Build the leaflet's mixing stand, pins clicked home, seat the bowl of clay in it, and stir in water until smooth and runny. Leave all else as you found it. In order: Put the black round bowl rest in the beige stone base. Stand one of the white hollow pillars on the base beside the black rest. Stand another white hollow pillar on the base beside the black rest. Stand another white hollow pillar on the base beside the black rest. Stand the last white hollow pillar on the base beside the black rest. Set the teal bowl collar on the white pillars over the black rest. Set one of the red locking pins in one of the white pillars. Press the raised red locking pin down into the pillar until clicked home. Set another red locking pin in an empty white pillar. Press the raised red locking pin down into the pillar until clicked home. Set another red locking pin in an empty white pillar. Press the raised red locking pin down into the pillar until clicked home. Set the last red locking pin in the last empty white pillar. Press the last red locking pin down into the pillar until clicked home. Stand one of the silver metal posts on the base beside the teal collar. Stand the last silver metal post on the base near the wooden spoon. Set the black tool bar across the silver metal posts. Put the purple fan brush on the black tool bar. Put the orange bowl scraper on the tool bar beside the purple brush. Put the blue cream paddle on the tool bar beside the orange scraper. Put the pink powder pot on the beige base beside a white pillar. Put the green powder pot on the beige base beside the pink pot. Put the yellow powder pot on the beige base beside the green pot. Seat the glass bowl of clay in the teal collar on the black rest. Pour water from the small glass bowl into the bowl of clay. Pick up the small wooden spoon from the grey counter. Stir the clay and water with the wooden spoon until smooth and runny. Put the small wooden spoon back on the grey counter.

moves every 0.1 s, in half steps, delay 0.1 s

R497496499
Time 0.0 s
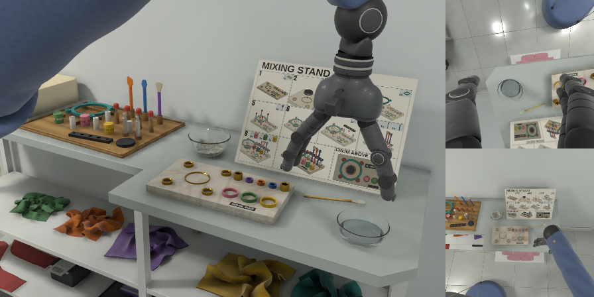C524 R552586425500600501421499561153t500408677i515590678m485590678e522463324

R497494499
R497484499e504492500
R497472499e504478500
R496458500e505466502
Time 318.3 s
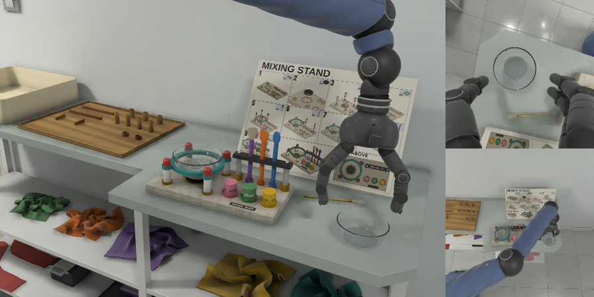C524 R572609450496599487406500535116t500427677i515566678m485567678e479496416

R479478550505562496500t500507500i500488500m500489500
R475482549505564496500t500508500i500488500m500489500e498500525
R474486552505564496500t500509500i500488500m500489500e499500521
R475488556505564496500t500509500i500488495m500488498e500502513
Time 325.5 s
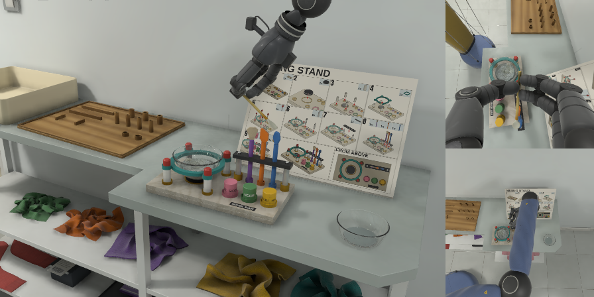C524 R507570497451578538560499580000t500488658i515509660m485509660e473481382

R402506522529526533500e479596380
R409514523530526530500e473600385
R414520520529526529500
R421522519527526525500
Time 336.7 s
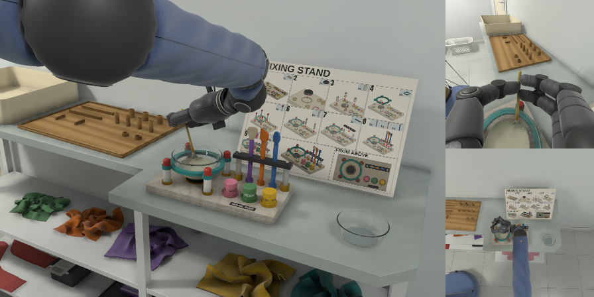C524 R475594512446547570579500561000t500488659i515509660m485509660e467515356

R464494442t500506497i500494496
R488496433
R521498437
R544496453
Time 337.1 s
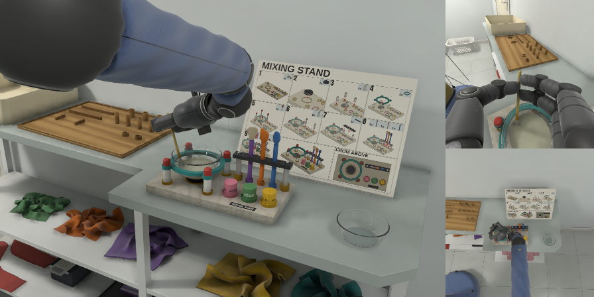C524 R472593501447547570580500561000t500488659i515509660m485509660e462513347

R562496482
R566496509
R554494541
R534494559e532500564
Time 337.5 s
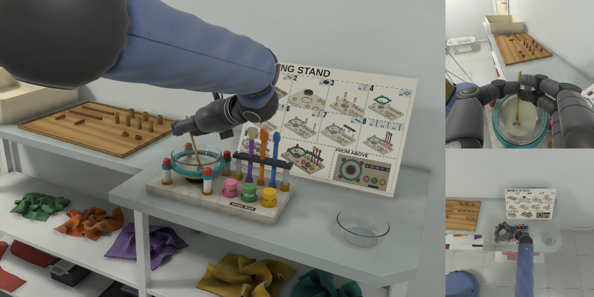C524 R486593499446547570579500561000t500488659i515509660m485509660e464513351

R503494572
R474494567
R445496548
R431494521
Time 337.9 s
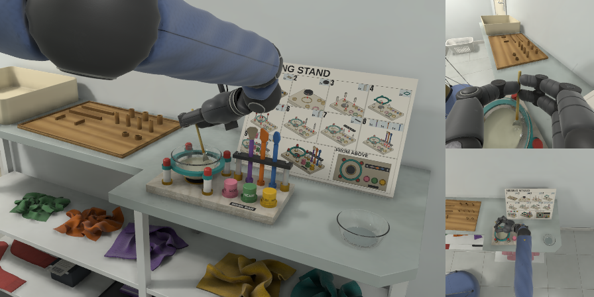C524 R483593512446547570579500561000t500488659i515509660m485509660e468514359

R429496489
R438500461e476500449
R463498440e474494444
R490498432e476490449
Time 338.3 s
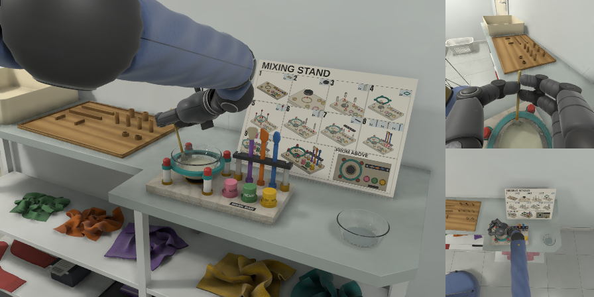C524 R471593506447547570579500561000t500488659i515509660m485509660e464514349

R523500436
R546502452
R561502480
R564500510
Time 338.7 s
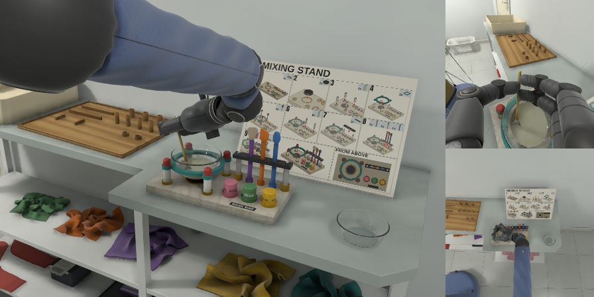C524 R479594496446547570579500561000t500488659i515509660m485509660e462513346

R550500541
R530500559
R500498566e523508553
R473496561e516504539
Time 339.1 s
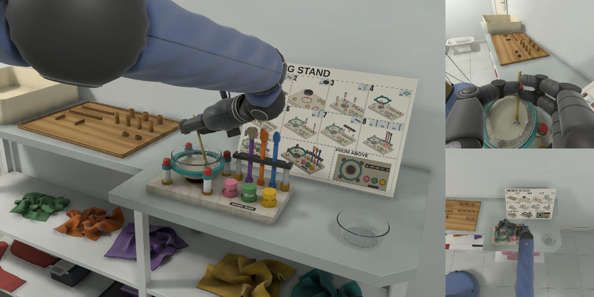C524 R487594507446547570579500561000t500488659i515509660m485509660e467514357

R450498539
R441498516
R459500502
R482496500
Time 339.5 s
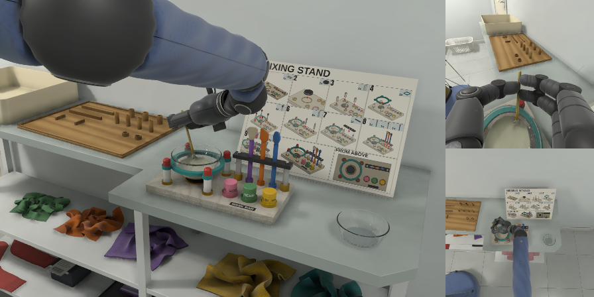C524 R478594512446547570579500561000t500488659i515509660m485509660e467515357

hold
hold
hold
hold
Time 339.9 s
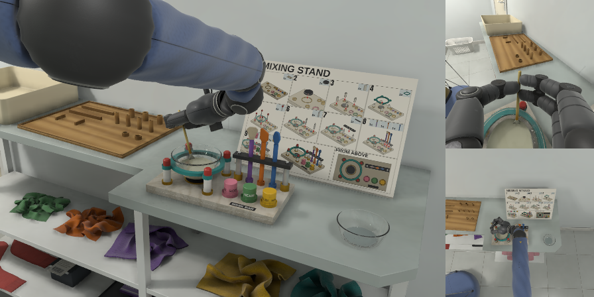C524 R477595512446547570579500561000t500488659i515509660m485509660e467515357

hold
R522498496
R546500490
R548500471
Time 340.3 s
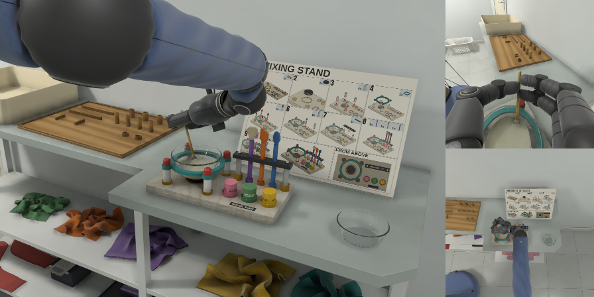C524 R482595511446547570579500561000t500488659i515509660m485509660e467515358

R531500453
R503496441
R478496444
R456496459e481490458
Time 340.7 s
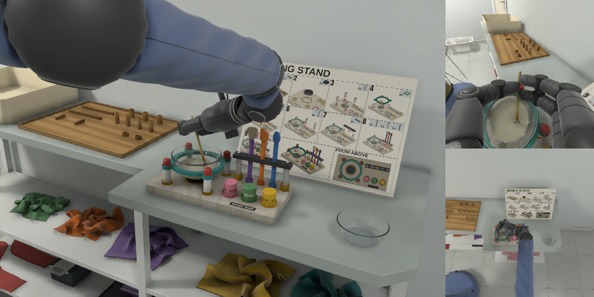C524 R485595500446547570579500561000t500488659i515509660m485509660e464514351

R445498482
R442498507
R447498529
R467498547
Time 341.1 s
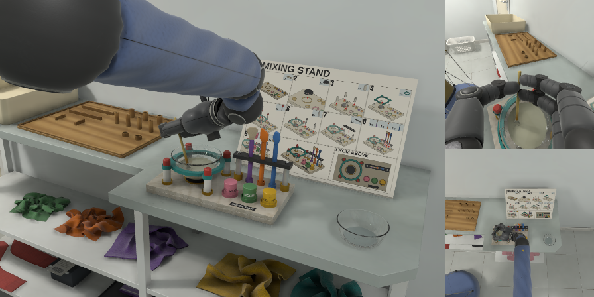C524 R474595500446547570579500561000t500488659i515509660m485509660e462514347

R490496558
R516498554
R535498541
R548498517
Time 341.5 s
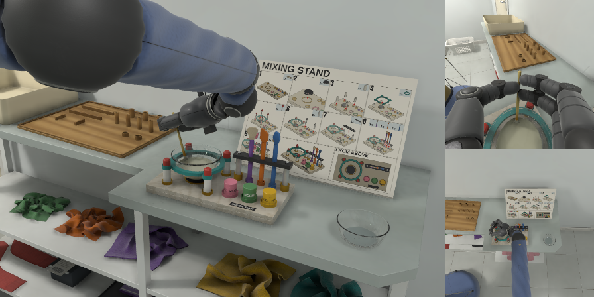C524 R476595511446547570579500561000t500488659i515509660m485509660e466516356

R550496494
R541496470e500488500
R527496454
R502496448
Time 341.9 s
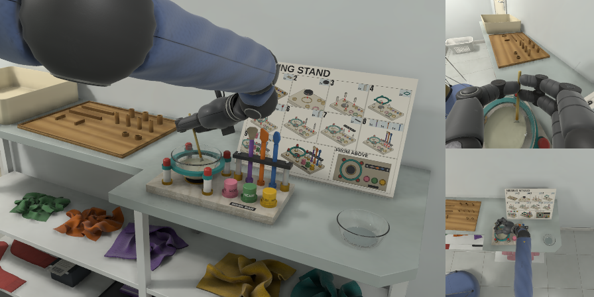C524 R485595507446547570579500561000t500488659i515509660m485509660e467515357

R479498450
R460498466
R450498483
R448500507
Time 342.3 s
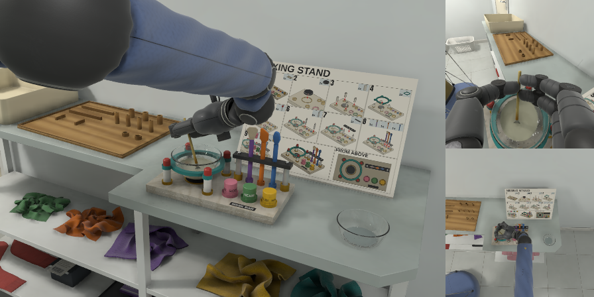C524 R481595499446547570579500561000t500488659i515509660m485509660e463514349

R455498527
R471496542
R492498548
R513498542e519502542
